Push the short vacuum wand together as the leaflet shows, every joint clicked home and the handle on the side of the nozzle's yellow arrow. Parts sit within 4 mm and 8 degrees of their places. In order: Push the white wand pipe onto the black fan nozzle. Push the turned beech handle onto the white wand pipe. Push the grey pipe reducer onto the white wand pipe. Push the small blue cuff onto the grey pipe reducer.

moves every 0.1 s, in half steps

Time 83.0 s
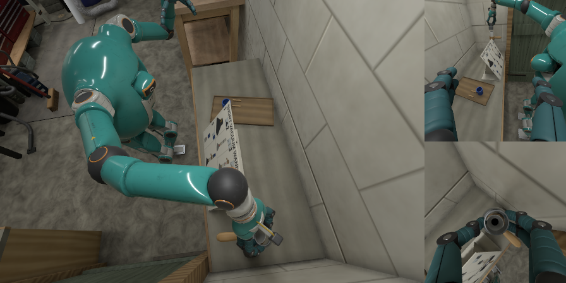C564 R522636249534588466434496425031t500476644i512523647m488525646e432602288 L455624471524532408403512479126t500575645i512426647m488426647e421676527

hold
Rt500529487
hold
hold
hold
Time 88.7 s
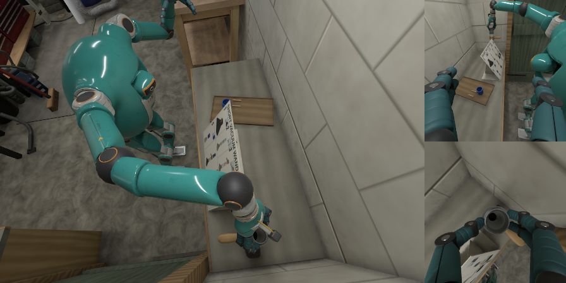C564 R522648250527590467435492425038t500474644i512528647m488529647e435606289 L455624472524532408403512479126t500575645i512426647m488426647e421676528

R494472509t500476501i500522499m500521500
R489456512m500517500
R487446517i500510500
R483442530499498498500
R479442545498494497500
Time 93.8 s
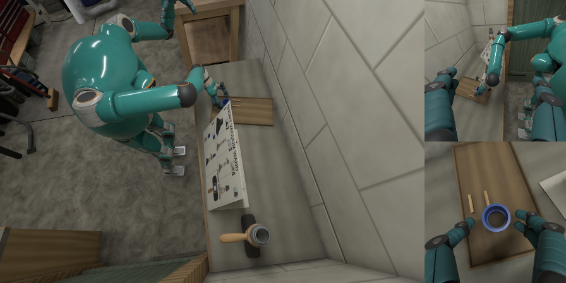C564 R503718421555581480467500406070t500455646i512542647m488541647e467635366 L455624472524532408403512479126t500575645i512426647m488426647e420676528

R508524495t500505500i500495500m500495500
R507516496t500505500i500495500m500495500
Rt500505500i500495500m500495500
R500502500t500505500i500495500m500495500
Rt500505500i500495500m500495500
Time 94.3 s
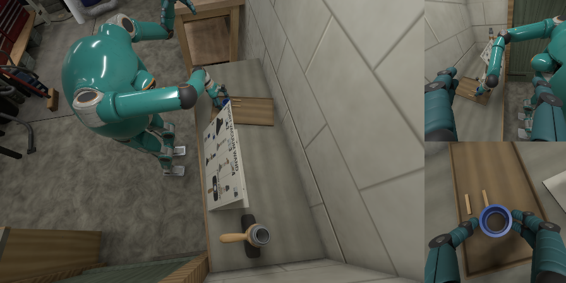C564 R505722420555581480467500406054t500463646i512535647m488534647e467638366 L455624472524532408403512479126t500575645i512426647m488426647e420676528

Rt500505500i500495500m500495500
Rt500505500i500495500m500495500
Rt500505500i500495500m500495500
Rt500505500i500494500m500495500
Rt500501500i500499500m500499500
Rt500514496i500490497m500490497
Rt500527491i500480494m500480494
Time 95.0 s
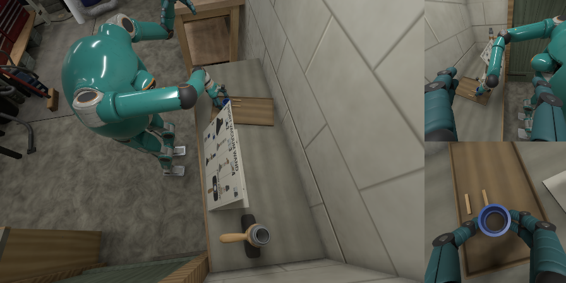C564 R505722420555581480467500406044t500468646i512529647m488529647e467638366 L455624472524532408403512479126t500575645i512426647m488426647e420676528

R502498499t500535485i500473490m500473490
R500484500i500474491m500474491
R500468500t500534486i500472491m500473491
R500454500
R500444500i500472490
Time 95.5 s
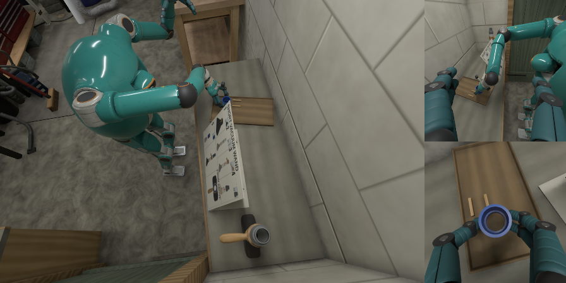C564 R505716420555581481467500406041t500470645i512529647m488528646e467634365 L455624472524532408403512479126t500575645i512426647m488426647e420676528

R501430497e505448490
R498418494e504438483
R500406486
R502394480502500499500
R503386475502498499500
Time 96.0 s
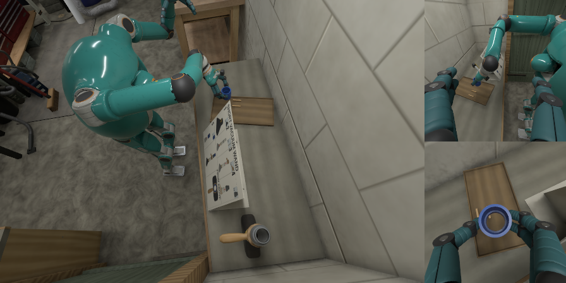C564 R505692417556581481467500406041t500470645i512529647m488528646e468617358 L455624472524532408403512479126t500575645i512426647m488426647e421676528

R502380470
R503378465
R504382457
R505388445
R507396429500502500500
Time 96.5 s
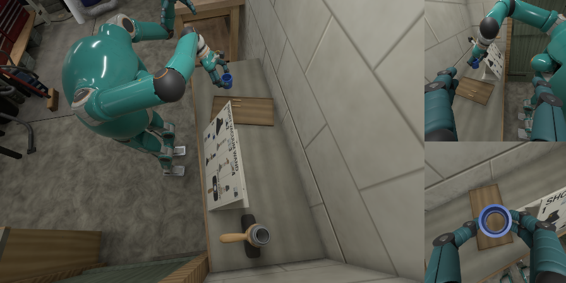C564 R506660406556581482468501405041t500470645i512529647m488528646e463599343 L455624472524532408403512479126t500575645i512426647m488426647e421677528

R510410415503504501500e466454420
R511424403501506502500e461462416
R512436393500506500500
R512450385500506500500
R512460381500508500500
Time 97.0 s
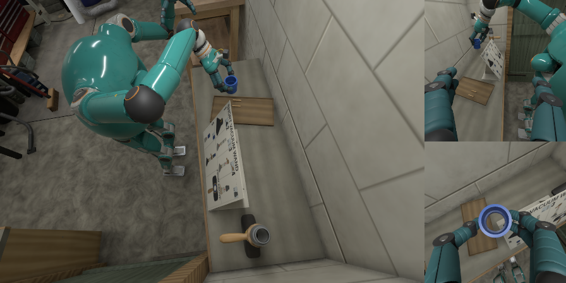C564 R509640379555581480464502407041t500470645i512529647m488528646e453590319 L455624472524532408403512479126t500575645i512426647m488426647e420677528

R512466378500510500500
R512470378500510500500
R512474378500510500500e443502429
R511476377500510500500
R511476377500510500500
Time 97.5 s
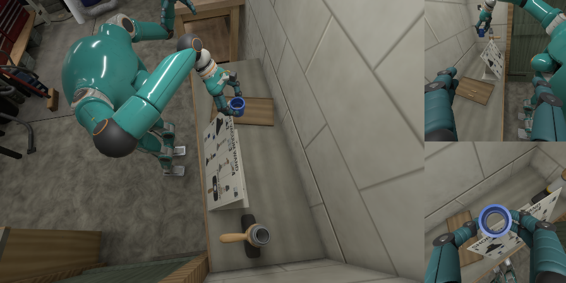C564 R513632345553582476456503410041t500470645i512529647m488528646e438592298 L455624472524532408403512479126t500575645i512426647m488426647e420677528

R513480375500510500500
R512484374498510501500
R510488375498510501500
R509490376498510501500e460510471
R508490374497510499500e463506476
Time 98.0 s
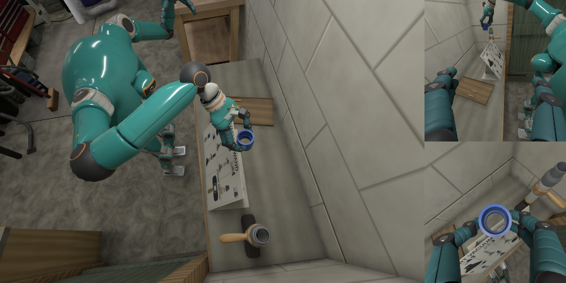C564 R516628314550582472448502414041t500470645i512529647m488528646e426595287 L455624472524532408403512479126t500575645i512426647m488426647e420677528

R509492373499510498500e471506481
R510494375500508500500
R509496376498508501500
R510502382497506499500
R510504389497506499500
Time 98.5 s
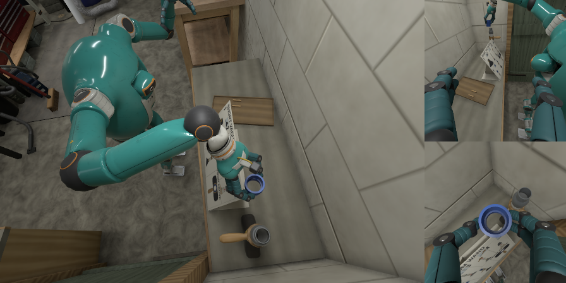C564 R520627276547582467441501419041t500470645i512529647m488528646e421598283 L455624472524532408403512479126t500575645i512426647m488426647e421677528

R508508400
R507510415497502499500
R506512427
R507512441499502498500
R507512455
